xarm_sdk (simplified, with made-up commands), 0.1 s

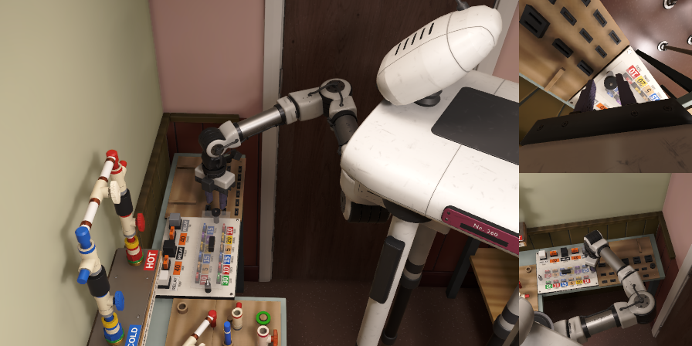R 685 12 78, 0 0 -100, -100 -5 0, 37. Base. Camera -33 845 1156, 42 -62 -66, -82 -57 1
arm.set_servo_cartesian([684.6, 11.8, 78.1, -180.0, 0.2, -87.1])
arm.set_gripper_position(285)
base.move(0.0, 0.0, 0.0)

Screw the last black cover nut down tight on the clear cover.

arm.set_servo_cartesian([703.0, -18.7, 79.8, -180.0, 0.1, -67.1])
arm.set_gripper_position(239)
base.move(0.0, 0.1, 0.0)
